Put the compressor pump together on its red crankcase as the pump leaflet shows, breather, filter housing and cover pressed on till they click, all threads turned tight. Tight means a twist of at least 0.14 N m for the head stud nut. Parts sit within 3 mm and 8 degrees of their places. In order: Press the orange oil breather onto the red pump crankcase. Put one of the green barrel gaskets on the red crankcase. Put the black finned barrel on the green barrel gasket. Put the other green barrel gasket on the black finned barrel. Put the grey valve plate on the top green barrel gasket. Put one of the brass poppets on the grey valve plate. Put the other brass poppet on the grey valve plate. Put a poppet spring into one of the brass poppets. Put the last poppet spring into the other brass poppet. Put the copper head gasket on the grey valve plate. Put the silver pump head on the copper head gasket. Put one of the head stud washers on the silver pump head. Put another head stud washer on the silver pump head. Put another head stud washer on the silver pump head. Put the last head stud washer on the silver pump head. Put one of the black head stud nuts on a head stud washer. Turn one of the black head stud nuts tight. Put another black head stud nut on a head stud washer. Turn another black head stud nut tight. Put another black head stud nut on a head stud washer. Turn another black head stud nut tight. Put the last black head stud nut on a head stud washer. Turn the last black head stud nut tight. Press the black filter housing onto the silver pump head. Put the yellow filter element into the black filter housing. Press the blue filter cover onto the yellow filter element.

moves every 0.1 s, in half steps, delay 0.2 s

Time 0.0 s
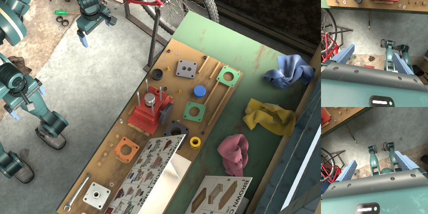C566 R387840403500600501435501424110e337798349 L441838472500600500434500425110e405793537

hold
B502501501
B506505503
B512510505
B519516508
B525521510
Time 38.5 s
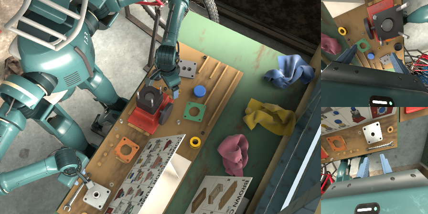C566 R428872347500600501449501414033e356827328 L511872433505600496467505594096e517814510

L575612487502572488500
L565614486500552492500
L550604488500530494500
L532584491499514496500
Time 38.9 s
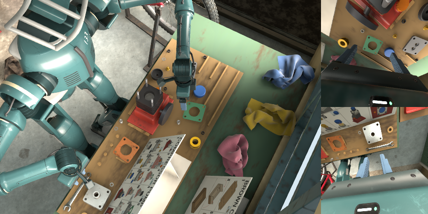C566 R428872347500600501449501414033e356827328 L527894431509599494521504598096e519825507

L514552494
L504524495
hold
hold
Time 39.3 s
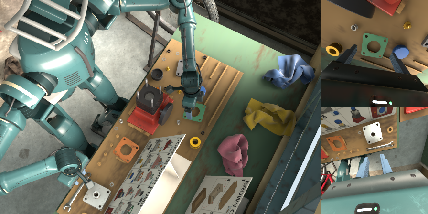C566 R428872347500600501449501414033e356827328 L533909430510599493531504595096e519832504

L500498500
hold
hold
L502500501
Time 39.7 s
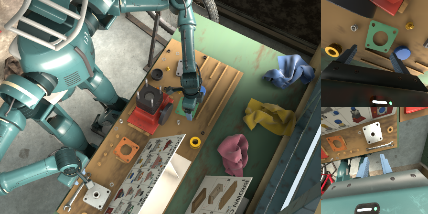C566 R428872347500600501449501414033e356827328 L533909429511599493531504595096e519832504

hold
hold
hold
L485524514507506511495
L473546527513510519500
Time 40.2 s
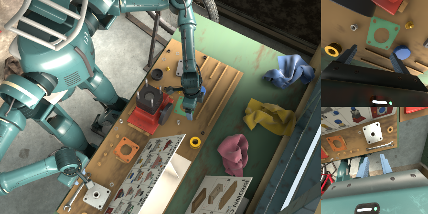C566 R428872347500600501449501414033e356827328 L533909430511599493531504595096e519832504

L476552524511510518500
L488542511507506511500e499514489
L495524503503502505500
hold
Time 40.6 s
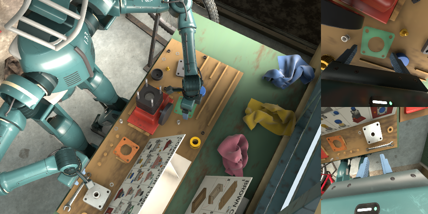C566 R428872348500600501449501414033e356827328 L529918434499600499536501593096e518836503

hold
hold
hold
L500504500500500500460
L500504500500500500460
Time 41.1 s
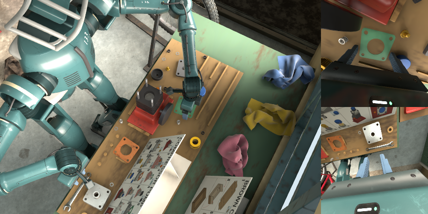C566 R428872347500600501449501414033e356827328 L529919434499600500536501593091e519836502

L500504500500500500460
L500504500500500500490
L500504500500500500490
L500504500500500500490
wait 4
L500488500
L502472499
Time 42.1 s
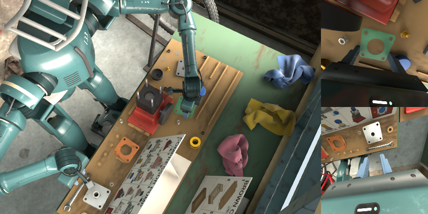C566 R428872348500600501449501414033e356827328 L529919434499600500536501593081e519836502

L516458488
L529452480
L542434467500498500500
L545410457500492500500
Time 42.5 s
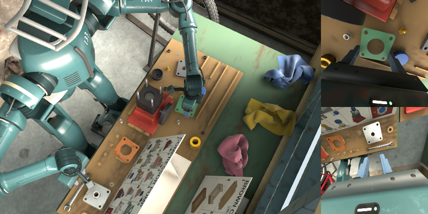C566 R428872348500600501449501414033e356827328 L532912432499600499536501593081e519833501

Re500498500 L527386458500474500500e500448465
L500378466502456501500e497436476
L470378476500442500500e495438494
L445382487500434500500e493436502
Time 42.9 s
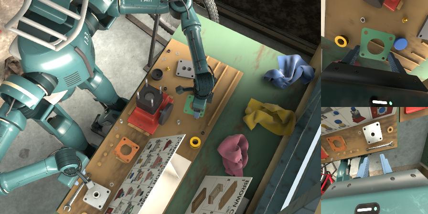C566 R428872347500600501449501414033e356827328 L537890424499600500520501598081e519824495

L427390499502426501500
L413400505502422501500
L400414511501420502500
L392426517499422502500e486446519
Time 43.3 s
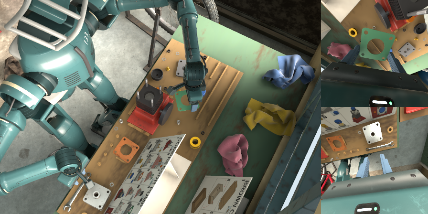C566 R428872347500600501449501414033e356827328 L523867422500600500469500595081e517811497

L385444521499428502500e485448516
L384462523501436502500e484454512
L401492522501450502500
L424518516501464502500
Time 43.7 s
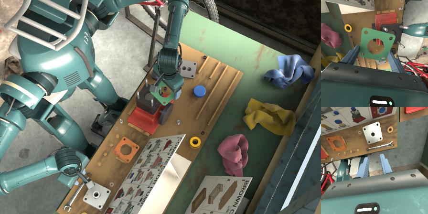C566 R428872348500600501449501414033e356827328 L500855427500600499426500567081e514800501

L451538510499478502500
L473546506499486502500
L489532503499492502500
hold
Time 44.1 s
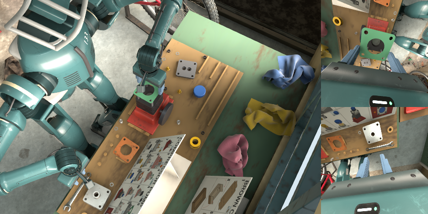C566 R428872347500600501449501414033e356827328 L489861429499600500415500552081e514800500

hold
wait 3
L500502500
hold
L500502500
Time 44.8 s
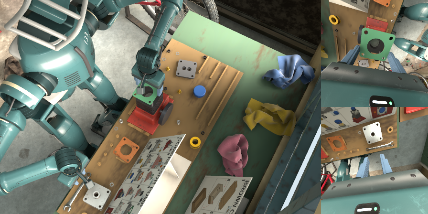C566 R428872347500600501449501414033e356827328 L489862429499600499414499551081e514801500

hold
hold
L506504514
L511510526
L511516526
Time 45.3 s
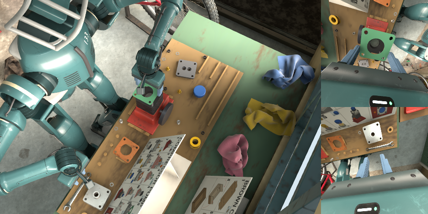C566 R428872347500600501449501414033e356827328 L489863430499600499414499551081e514801501

L506518514
L503520505e501502504
L499518502
hold
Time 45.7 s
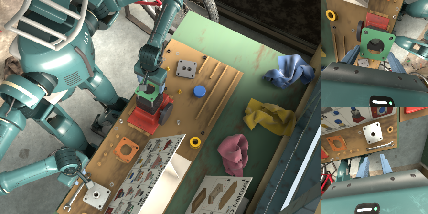C566 R428872347500600501449501414033e356827328 L491866434499600499414499551081e515803505

L500504500
hold
hold
L500520500
L500540500
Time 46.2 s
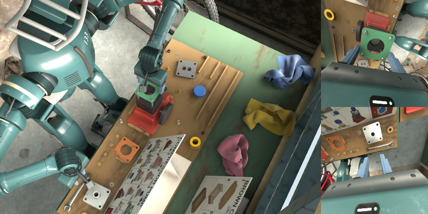C566 R428872347500600501449501414033e356827328 L490868434499600499414499551081e515803505

L500552500
L500548500
L499540502
L500528500
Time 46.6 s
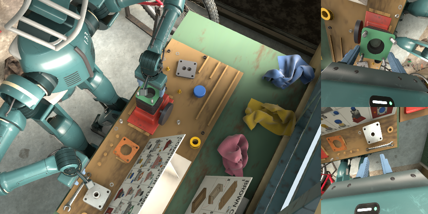C566 R428872347500600501449501414033e356827328 L491877434499600500414499551081e516808503

L500514500
hold
hold
L500500500500500500510
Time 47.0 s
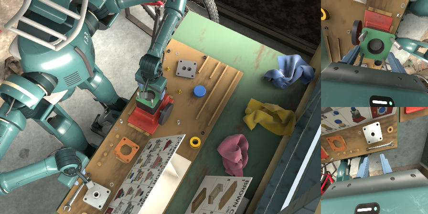C566 R428872347500600501449501414033e356827328 L491880434499600499414500551081e517810503

L500500500500500500509
hold
hold
L500486500500500500506
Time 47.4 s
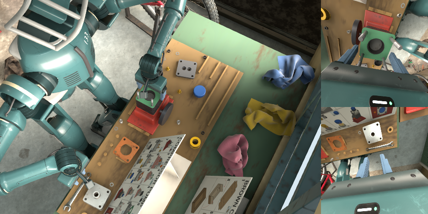C566 R428872347500600501449501414033e356827328 L491881434499600499414500551090e517810503

L500460500e494476506
L504428501500504500500e490462514
L510398503500510500500e485456521
L517396512502516501500e485462527
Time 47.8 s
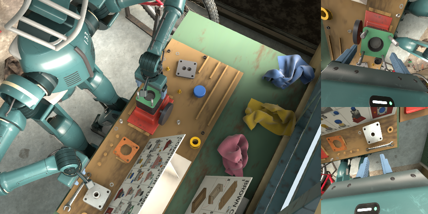C566 R428872347500600501449501414033e356827328 L491873434499600499414500551096e516806504

L526412518502522501500e487474529
L535444528500526500500e492492539
L547476537500528500500e495510549
L558512551500536500500e498530560
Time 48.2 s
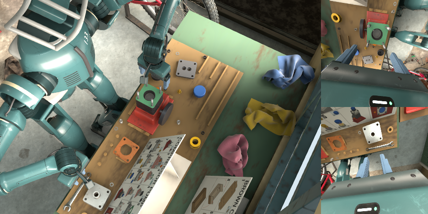C566 R428872347500600501449501414033e356827328 L496855438499600499423500564096e513800511

L565546566500548500500e497548572
L567570575500558500500e493558577
L564582578501564498500e487558576
L558590576501566498500
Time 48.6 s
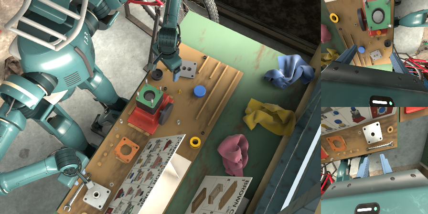C566 R428872347500600501449501414033e356827328 L509862450498600499447500585096e512809525

L554594577501566498500
L550598576500564500500
L545600577501558498500
L539602571501550498500
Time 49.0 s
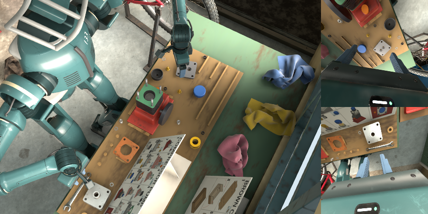C566 R428872347500600501449501414033e356827328 L520881466499600499491500600096e508821539

L532604560501540498500e480528530
L522596544500528500500
L511576526
L505550512
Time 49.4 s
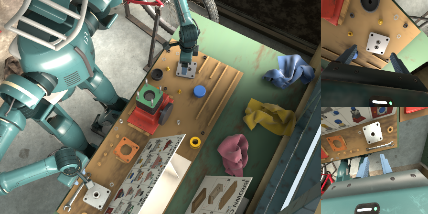C566 R428872348500600501449501414033e356827328 L527902478499600500520500598096e504827546

L501524502
L500506500
L500498500
hold
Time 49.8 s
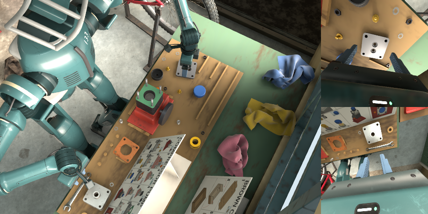C566 R428872347500600501449501414033e356827328 L528909480499600500521500598096e504829546

hold
L501520498
L501542496498500499500
L501548498
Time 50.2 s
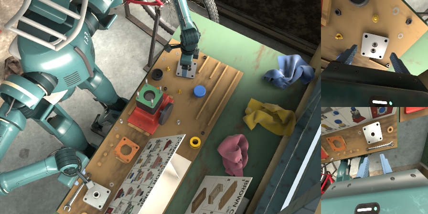C566 R428872347500600501449501414033e356827328 L528910480499600500521501598096e504830546

L502538499
L500522500
hold
hold
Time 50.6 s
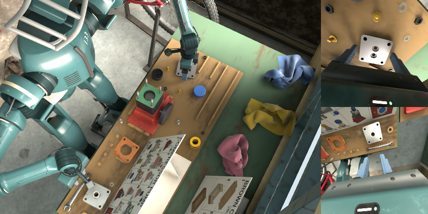C566 R428872347500600501449501414033e356827328 L528918479499600499521501598096e505832544

L500500500500500500460
L500500500500500500460
L500500500500500500460
L500500500500500500460
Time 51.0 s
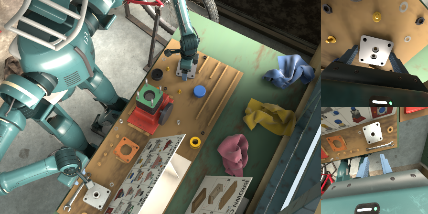C566 R428872347500600501449501414033e356827328 L528918479499600499521501598082e505832544

L500500500500500500490
L500500500500500500490
L500500500500500500490
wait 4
L501472498500498500500
L499442498500494500500
Re499500502 L495406488501480498500e492468512
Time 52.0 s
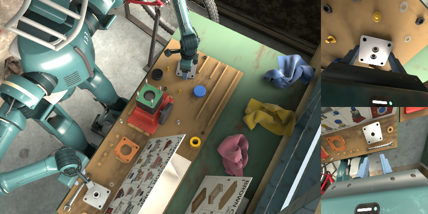C566 R428872347500600501449501414033e356827328 L528917479499600499521501598082e505832544

L490384478500464500500
L483374466500452500500
L476376457500442500500
L466384446500436500500
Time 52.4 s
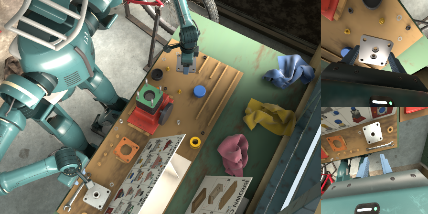C566 R428872347500600501449501414033e356827328 L526896476500600499498501600082e504826546

L459388437500430500500e523456459
L451398428500430500500e527450447
L445406420500430500500e528446435
L438418414499434502500e527444418
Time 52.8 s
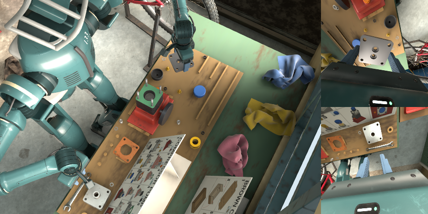C566 R428872347500600501449501414033e356827328 L518873464500600499452501588082e508817538

L433430411499440502500e523444411
L424448406498450499500e518448399
L419464402498460499500e514452393
L420486406499476502500e508464392
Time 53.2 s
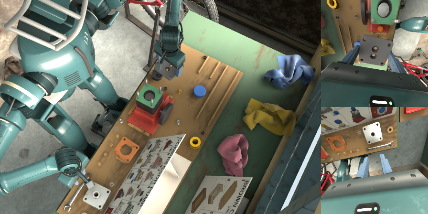C566 R428872348500600501449500414033e356827328 L504859445500600499420500560082e513806520

L424504414e503476394
L441518434
L464522460498500499500
L484516483
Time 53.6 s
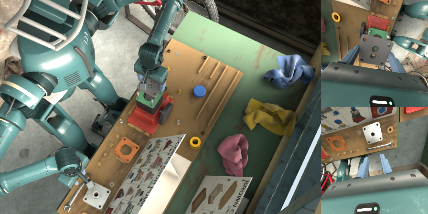C566 R428872347500600501449501414033e356827328 L488859428499600500414499551082e514801499

hold
hold
hold
L509502513
L513508527
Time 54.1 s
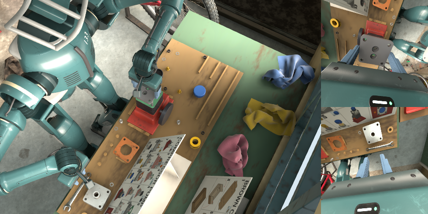C566 R428872347500600501449501414033e356827328 L486861426500600499414500551082e514801496

L513514527
L508518515
L503518505502502501500
L499514502
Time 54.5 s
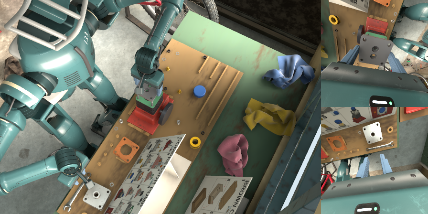C566 R428872348500600501449501414033e356827328 L489864430500600499414500551082e515804501

L498506499
hold
L500498500
hold
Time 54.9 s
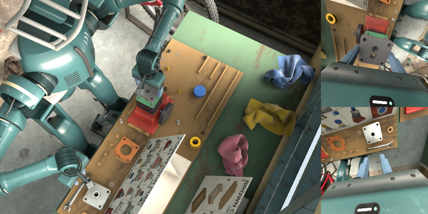C566 R428872347500600501449501414033e356827328 L489867431499600500414500551082e515805500

L500500500
L500516500
L500536500e504514495
L500546500e504516493
L501546498e504514493
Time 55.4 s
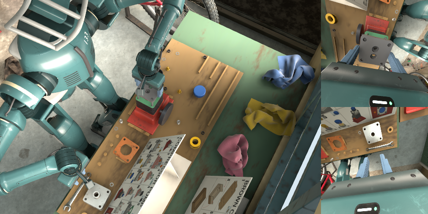C566 R428872347500600501449501414033e356827328 L489869431499600500414499551082e516807500

L501536498e504516493
L500524500
L500510500
hold
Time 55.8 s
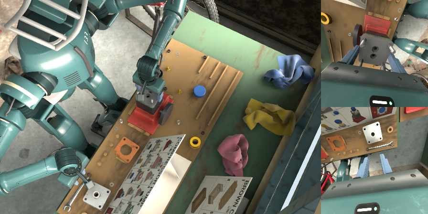C566 R428872347500600501449501414033e356827328 L489878431499600500414499551082e517810499

hold
L500500500500500500510
L500500500500500500508
hold
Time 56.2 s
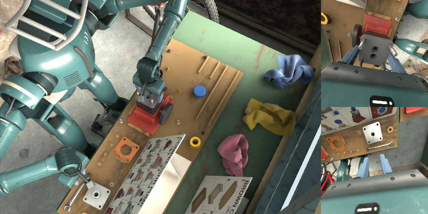C566 R428872347500600501449501414033e356827328 L489880431499600500414500551086e517810499

hold
L500496500
L500478500
L500452500500500500460
L504426499500498500460
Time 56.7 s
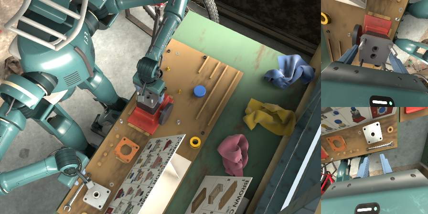C566 R428872347500600501449501414033e356827328 L489879430499600500414500551090e517809499

L508412500500498500460
L518420503500494500460e486462517
L529438509500488500462
L546468520500484500500
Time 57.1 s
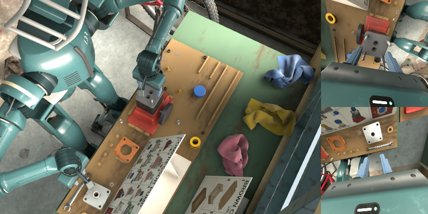C566 R428872347500600501449501414033e356827328 L490864431499600499414500550059e515803502

L561496533500480500500
L573530548500470500500
L580554560502460501500
L574578565502456501500e497538564
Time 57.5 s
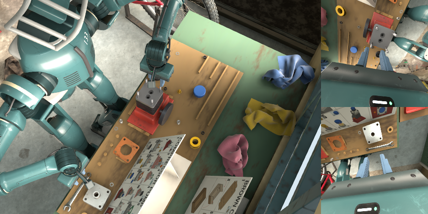C566 R428872347500600501449501414033e356827328 L500858436500600499408500539025e514804511

L565594560501454498500
L550610549501452498500
L534618538501454498500
L521622525500460500500
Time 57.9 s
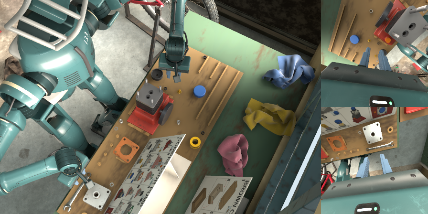C566 R428872348500600501449501414033e356827328 L515875448499600499400499508025e514813523

L512616516500466500500e506542494
L506592508501476498500
L503566503501484498500
L500534500
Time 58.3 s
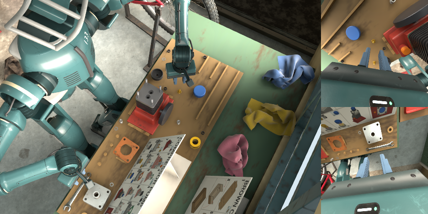C566 R428872348500600501449501414033e356828328 L519900453499600500402499480025e515823523

L500512500
L500500500
hold
L500504500
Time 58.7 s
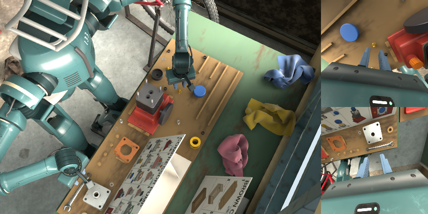C566 R428872347500600501449501414033e356828328 L519906453500600500403500475025e515825522

L501522498
L501542498
L500548500498500499500
L500542500
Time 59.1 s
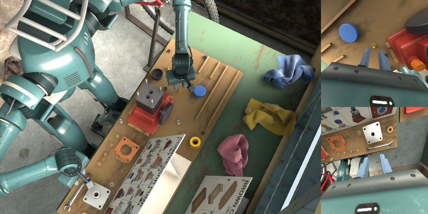C566 R428872347500600501449501414033e356828328 L519911452500600500403500475025e516827521

L500524500
L500508500
hold
L500500500500500500475
